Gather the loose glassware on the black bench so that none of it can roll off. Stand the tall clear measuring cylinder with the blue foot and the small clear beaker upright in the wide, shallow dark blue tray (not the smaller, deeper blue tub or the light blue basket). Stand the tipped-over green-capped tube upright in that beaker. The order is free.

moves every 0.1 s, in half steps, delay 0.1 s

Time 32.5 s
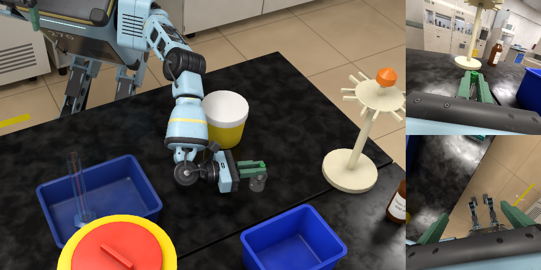C546 R387694528500600499404500528110e331673570 L557759464598503518518500402013e500720521

L498508500
hold
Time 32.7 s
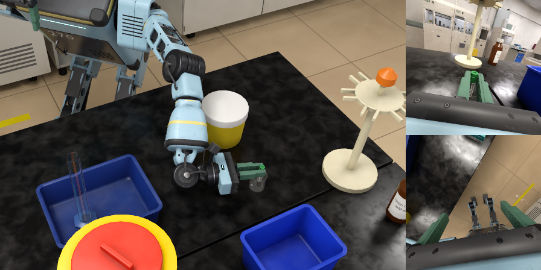C546 R387694529500600499404500528110e331673570 L557761464598503518518500402013e500721521

L500500500500500500540
L500500500500500500540
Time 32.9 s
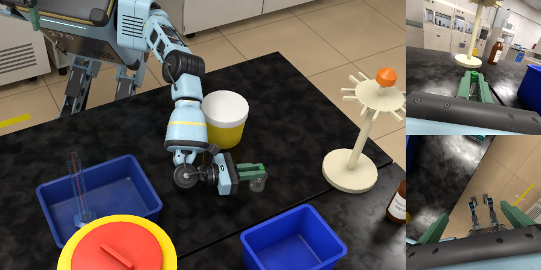C546 R387694529500600499404500528110e331673570 L557761464598503518518500402013e500721521

L500500500500500500540
L500500500500500500540
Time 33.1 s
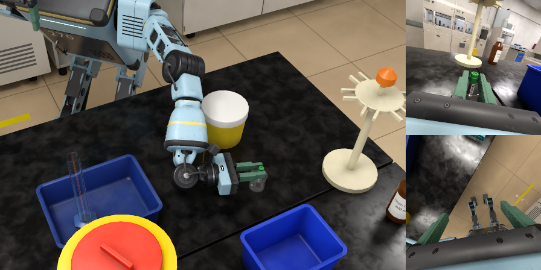C546 R387694529500600499404500528110e331673570 L557761464598503518518500402028e500721521

L500500500500500500535
hold
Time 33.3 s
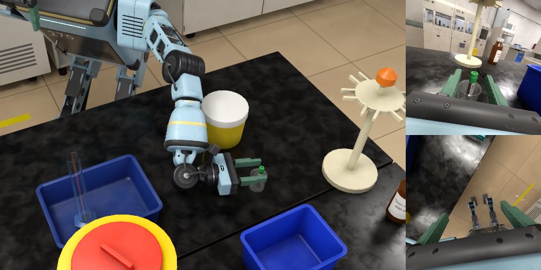C546 R387694529500600499404500528110e331673570 L557761464598503518518500402057e500721521

hold
hold
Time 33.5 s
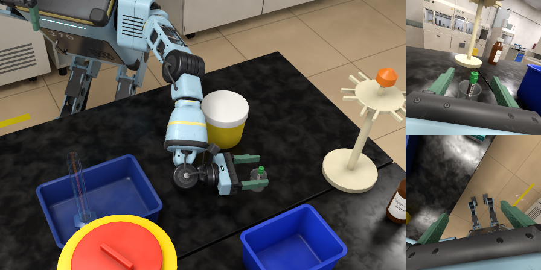C546 R387694529500600499404500528110e331673570 L557761464598503518518500402077e500721521

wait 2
L502502500499500504500
L502504500498500510500
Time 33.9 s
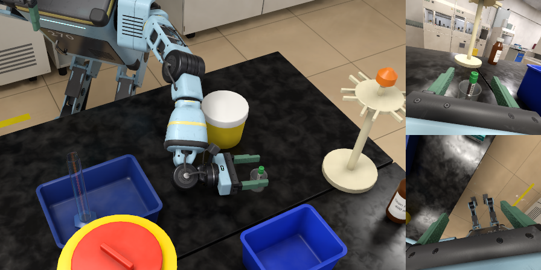C546 R387694529500600499404500528110e331673570 L557761464598504518518500402078e500721521

L502508500496500517500
L502510500496502524500
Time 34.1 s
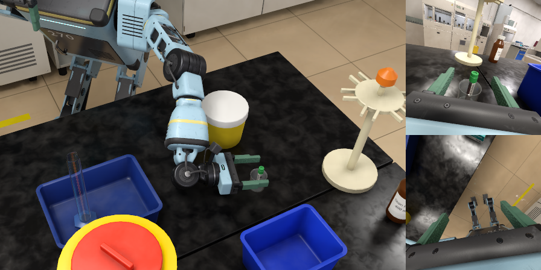C546 R387694528500600499404500528110e331673570 L557762464598508518518500402078e501720521

L504514501495502530500
L504516501493500535500
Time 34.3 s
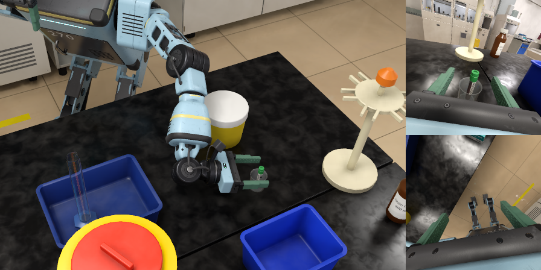C546 R387694528500600499404500528110e331673570 L557763464597519517518500402078e503718523

L504518501493500537500
L504516501493502535500
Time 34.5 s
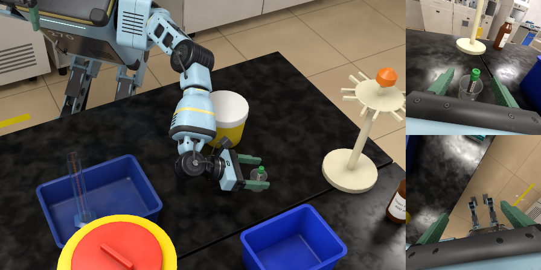C546 R387694529500600499404500528110e331673570 L558765464593532517518500402078e506716525

L502516500493502535500
L502516500493502537500
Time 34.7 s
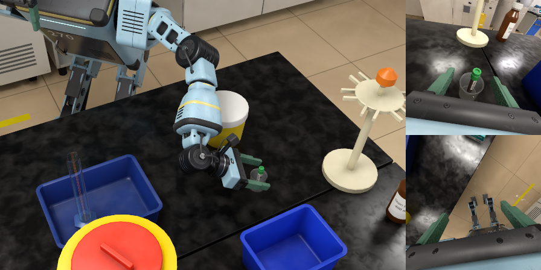C546 R387694529500600499404500528110e331673570 L558767464588545515517500401078e509714527

L502516500493502537500
L500514500493500535500
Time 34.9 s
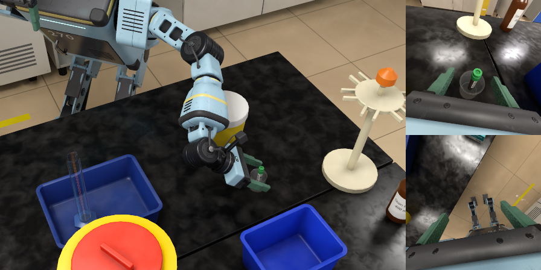C546 R387694529500600499404500528110e331673570 L558768464581558513516500401078e513713530

L500514500493500535500
L500514500493502537500
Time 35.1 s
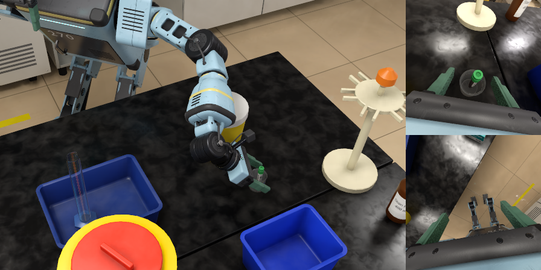C546 R387694529500600499404500528110e331673570 L558770464572568512516500401078e516712532

L500514500495502538500
L498512500495502536500
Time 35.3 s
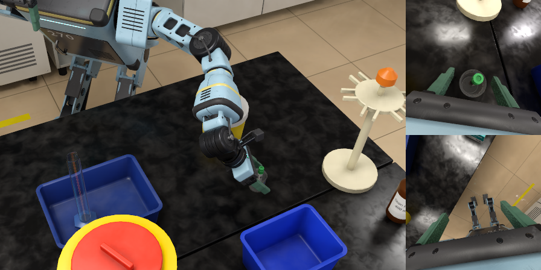C546 R387694529500600499404500528110e331673570 L558771464561578509516500401078e518713534

L496512499493502535500
L498512500493500535500
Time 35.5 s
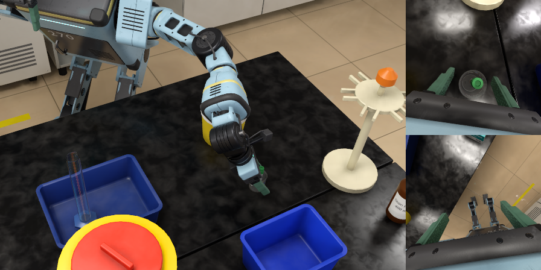C546 R387694528500600499404500528110e331673570 L558773464550586508515500401078e520713535

L500510500494500532500
L498508500495502528500
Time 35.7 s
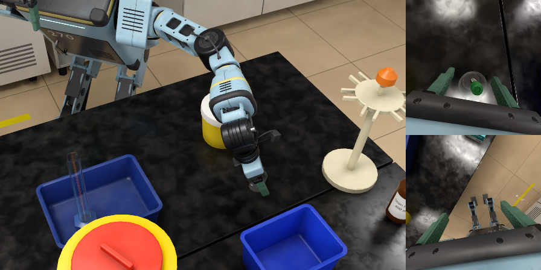C546 R387694529500600499404500528110e331673570 L557774464538592506515500401078e521714536

L498506500497502520500
L500504500499500512500
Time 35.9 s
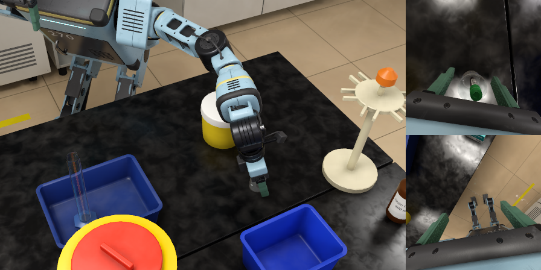C546 R387694529500600499404500528110e331673570 L557775464529596504514500401078e522716536

hold
hold
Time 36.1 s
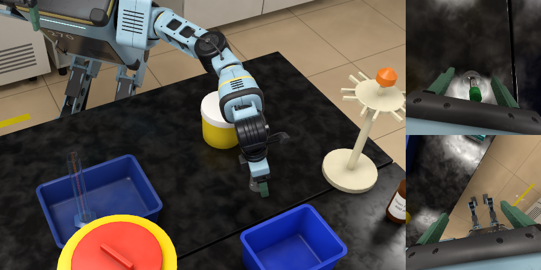C546 R387694529500600499404500528110e331673570 L557775464525597504514500401078e522717536

hold
L496500501500500500487
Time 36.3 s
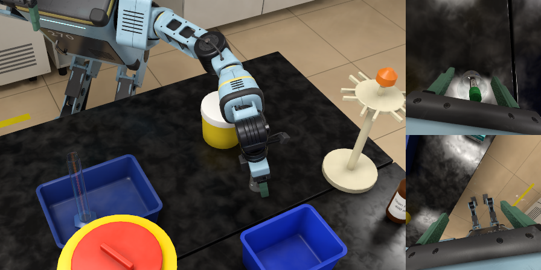C546 R387694529500600499404500528110e331673570 L557775464525597504514500401078e521717536

L492500500500500500478
hold
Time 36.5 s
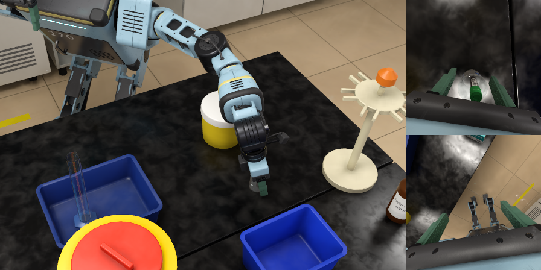C546 R387694529500600499404500528110e331673570 L556775464525597504514500401063e522716536

hold
hold
L500500500500500500485
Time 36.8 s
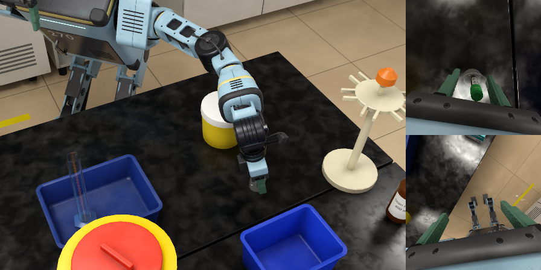C546 R387694529500600499404500528110e331673570 L556775464525597504514500401056e522716536

hold
hold
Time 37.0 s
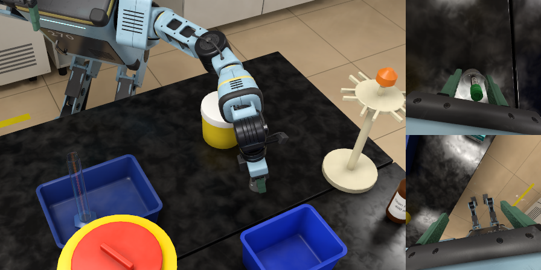C546 R387694529500600499404500528110e331673570 L556775464525597504514500401047e522716536

hold
L500500500500500500494
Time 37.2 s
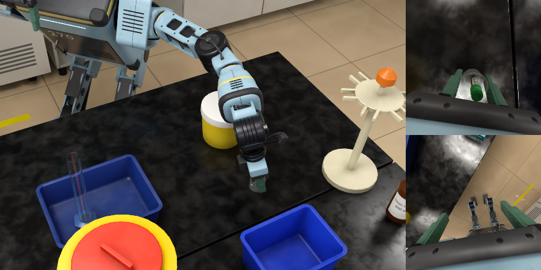C546 R387694529500600499404500528110e331673570 L556775464525597504514500401046e522716536

L500496500500502500500
L500492500500504500500
L496484499500510500500
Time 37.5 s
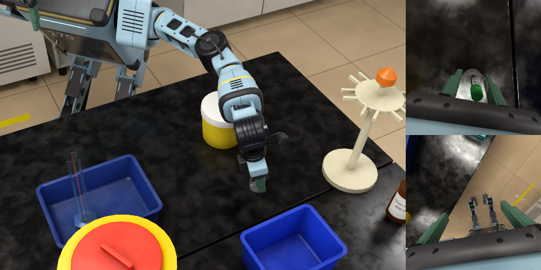C546 R387694528500600499404500528110e331673570 L556775464525597504514500401046e522716536

L492478498500514500500
L484472498500518500500
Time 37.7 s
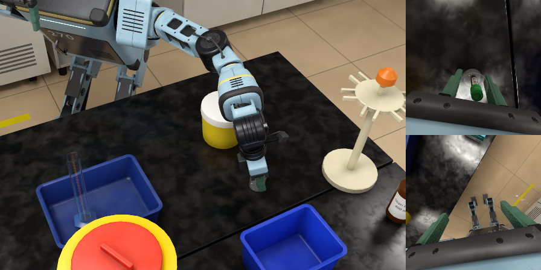C546 R387694528500600499404500528110e331673570 L556773464525597503510500401046e523715537

L471468499500524500500
L459464500500530500500
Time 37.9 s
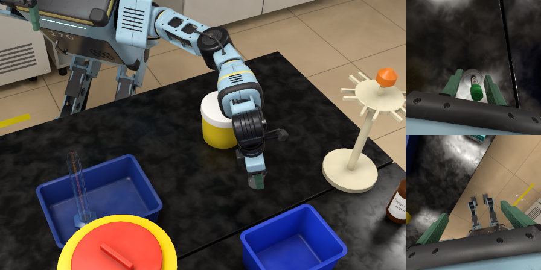C546 R387694528500600499404500528110e331673570 L554770464526597501503500400046e524714539

L449464498500534500500
L435466496500534502500
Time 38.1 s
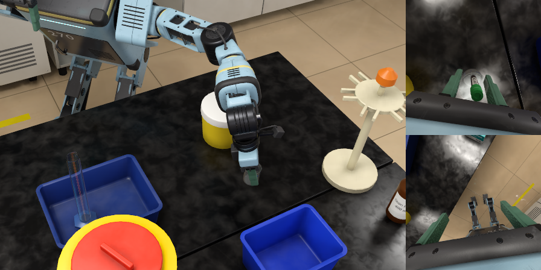C546 R387694528500600499404500528110e331673570 L550766464526597498492500400046e526711542

L424470498501534502500
L420472499502536500500
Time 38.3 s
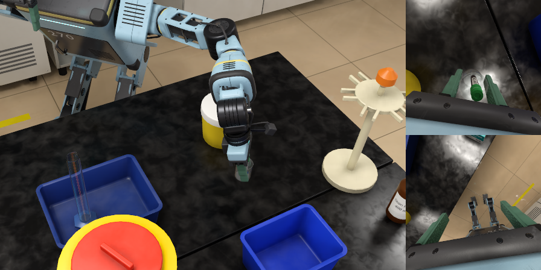C546 R387694529500600499404500528110e331673570 L543762463525597494479500402046e527710544

L416472498500536500500
L416472498500536502500e501494504
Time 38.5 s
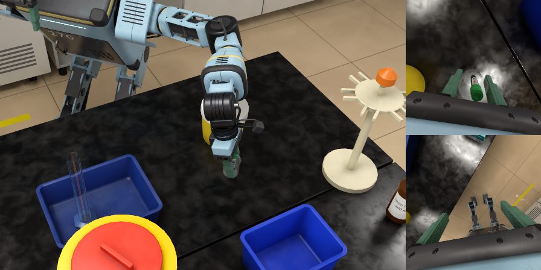C546 R387694528500600499404500528110e331673570 L534759463524597491465500406046e528708545

L414474499500536502500
L416476498500534500500
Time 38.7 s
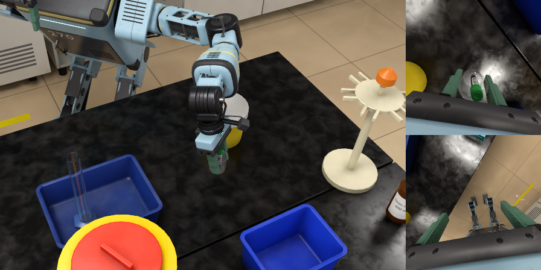C546 R387694529500600499404500528110e331673570 L525756463523597488453500412046e528707546

L414472497500536500500
L415474495502536500500
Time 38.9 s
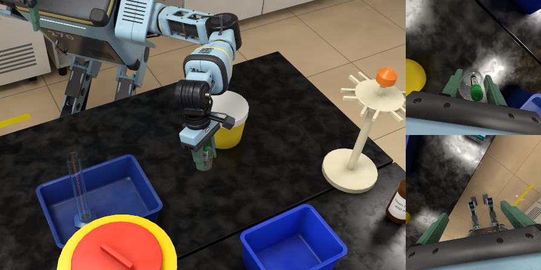C546 R387694529500600499404500528110e331673570 L515753463521597485441500419046e527706545

L416480492501536502500
L415484485500536502500
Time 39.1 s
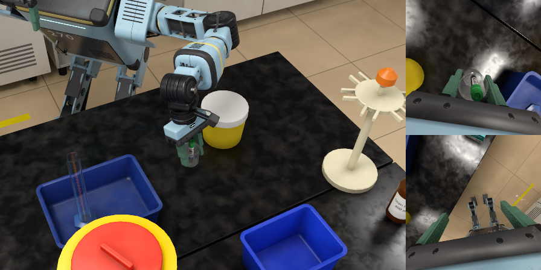C546 R387694529500600499404500528110e331673570 L506750463519597482430500428046e525703544

L416488481500534500500
L416492475500534500500
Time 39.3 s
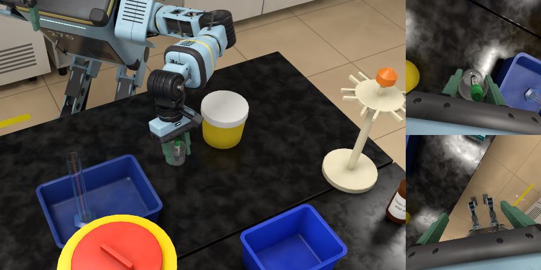C546 R387694529500600499404500528110e331673570 L496748461515597480421500439046e522701542

L417496469498536501500
L418500465500536500500
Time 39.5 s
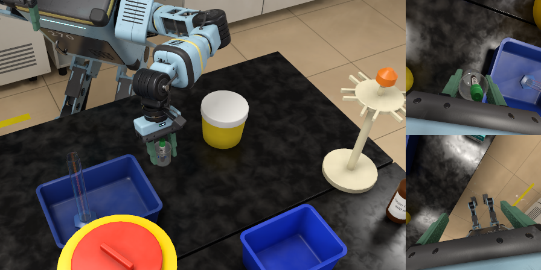C546 R387694529500600499404500528110e331673570 L487748459513597478414500450046e517699538

L418504463500536500500
L424512465498536501500
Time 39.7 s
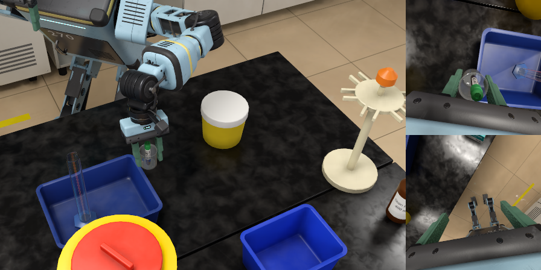C546 R387694529500600499404500528110e331673570 L478748455510597477407500462046e512698534

L435520472498534501500
L448530477500534500500
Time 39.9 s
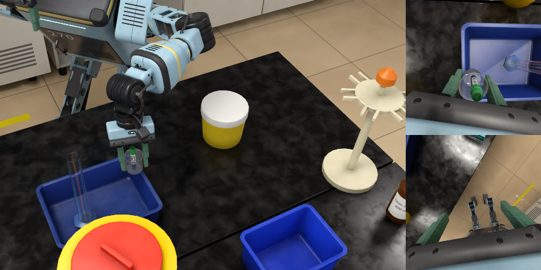C546 R387694528500600499404500528110e331673570 L469749451506597476403500476046e506698531

L460538480500536500500
L470546487500536500500
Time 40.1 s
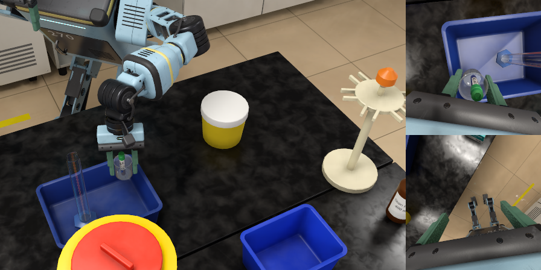C546 R387694529500600499404500528110e331673570 L463752449503597475401500488046e503699528

L482552491498534500500e504534491
L491554496498530501500
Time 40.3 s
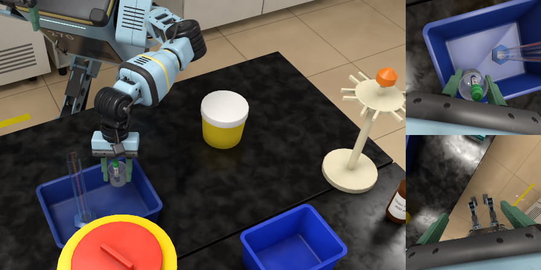C546 R387694528500600499404500528110e331673570 L459757447499597475400500503046e501702526

L498552500500526502500
L500540500500522500500
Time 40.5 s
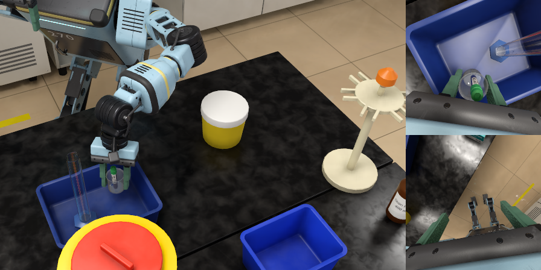C546 R387694529500600499404500528110e331673570 L458763447496597475401500515046e502706525

L500532502500516500500
L500520502500510500500
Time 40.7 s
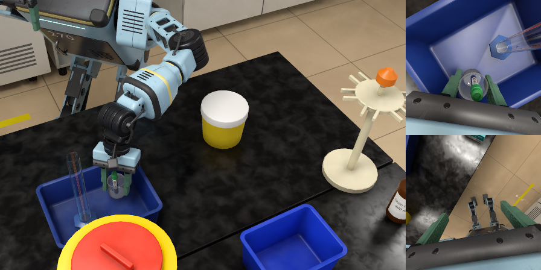C546 R387694529500600499404500528110e331673571 L458768447494597475403500523046e503708525

L500512500500506500500
L500506500
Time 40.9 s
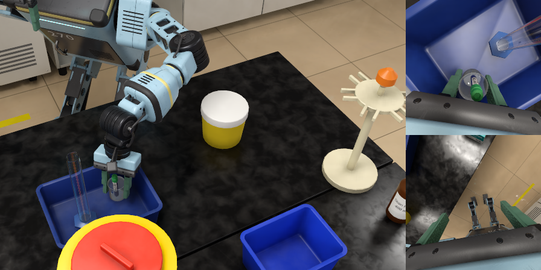C546 R387694529500600499404500528110e331673571 L458771447493597476404500527046e504709525

hold
hold
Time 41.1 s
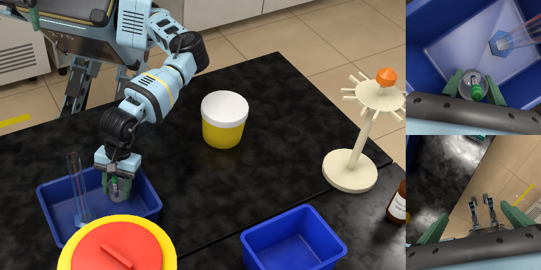C546 R387694529500600499404500528110e331673571 L458771447492597476404499529046e504710525

hold
L500502500
L500506500
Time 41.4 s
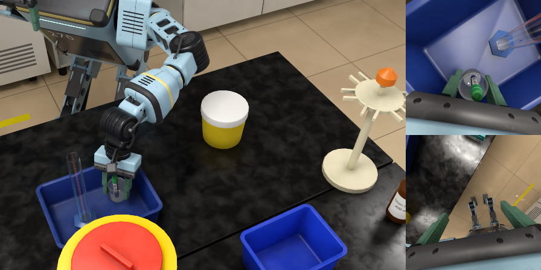C546 R387694529500600499404500528110e331673570 L458771447492597476404499528046e504710525

L500510500
L500512500
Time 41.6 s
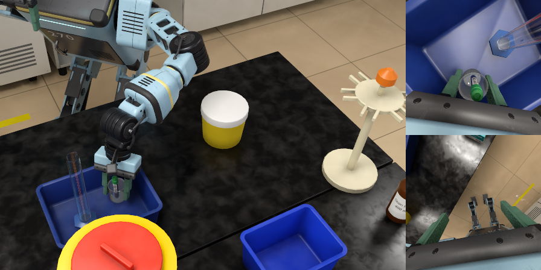C546 R387694529500600499404500528110e331673570 L458772447492597476404499528046e504710525

L500512500
L500512500
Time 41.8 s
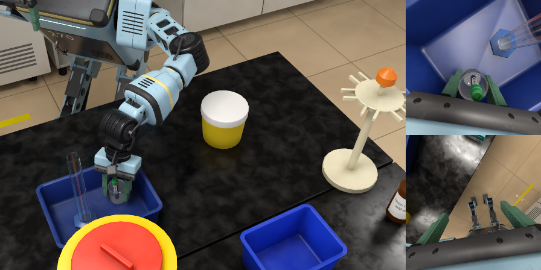C546 R387694529500600499404500528110e331673570 L458774447492597476404499528046e504711525

L500510500
L500500500
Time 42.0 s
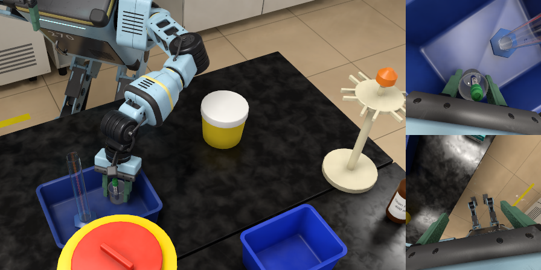C546 R387694529500600499404500528110e331673570 L458774447492597475404500528046e504711525

hold
hold
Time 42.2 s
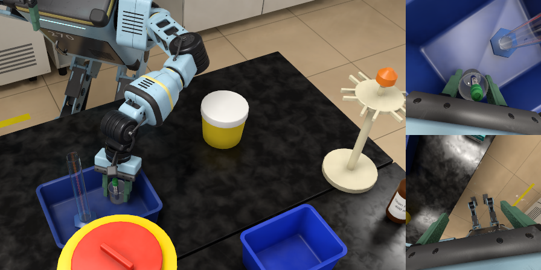C546 R387694529500600499404500528110e331673570 L458774447492597476404500528046e504711525

hold
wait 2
L500500500500500500526
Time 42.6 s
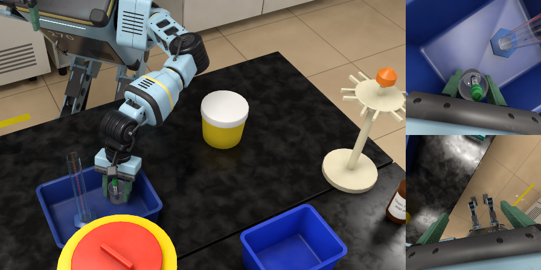C546 R387694529500600499404500528110e331673570 L458774447492597476404499528046e504711525

hold
hold
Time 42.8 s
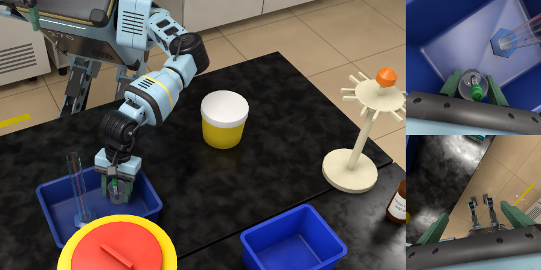C546 R387694529500600499404500528110e331673570 L458774447492597476404500528058e504711525

hold
hold
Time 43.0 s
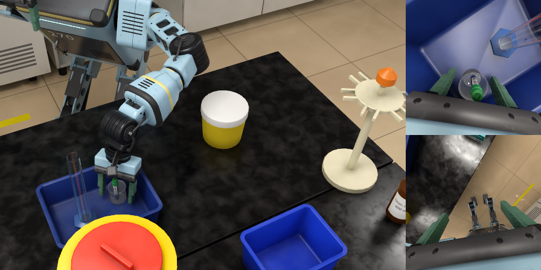C546 R387694529500600499404500528110e331673570 L458774447492597476404499528072e504711525

hold
L500492500
L501480502
L501460504
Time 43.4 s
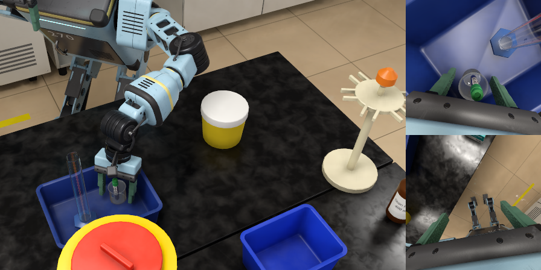C546 R387694528500600499404500528110e331673570 L458774447492597476404499528072e504711525

L501444504
L500432508
